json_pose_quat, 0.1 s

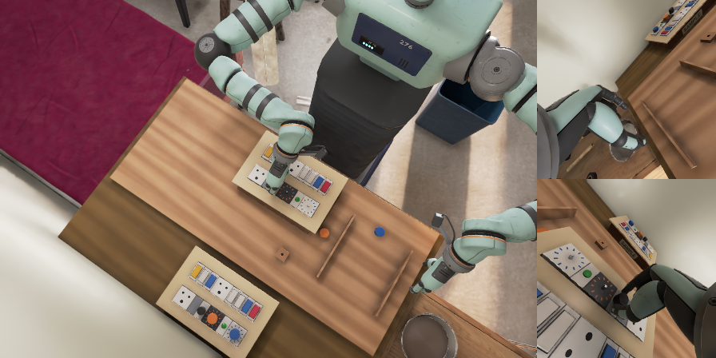R 494 -58 91, 1 1 -100, 100 0 1, 13, tips 13 21 104, 13 56 105, 6 38 58. L 512 351 170, 1 0 -100, -100 1 -1, 36, tips 13 -6 104, 13 -73 105, 5 -37 63. Base. Camera 708 57 1107, -20 -14 -97, -55 83 0
{"right": {"position": [0.494, -0.058, 0.091], "rotation": [0.001, 0.707, 0.708, 0.005], "gripper": 0.013, "thumb": [0.013, 0.021, 0.104], "index": [0.013, 0.056, 0.105], "middle": [0.006, 0.038, 0.058]}, "left": {"position": [0.512, 0.351, 0.170], "rotation": [0.001, -0.705, 0.710, -0.003], "gripper": 0.036, "thumb": [0.013, -0.006, 0.104], "index": [0.013, -0.073, 0.105], "middle": [0.005, -0.037, 0.063]}, "base": [0.000, 0.000, 0.000]}

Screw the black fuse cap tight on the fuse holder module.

{"right": {"position": [0.495, -0.057, 0.091], "gripper": 0.009, "thumb": [0.000, 0.025, 0.104], "index": [0.025, 0.052, 0.105], "middle": [0.006, 0.038, 0.057]}, "left": {"middle": [0.005, -0.036, 0.063]}}
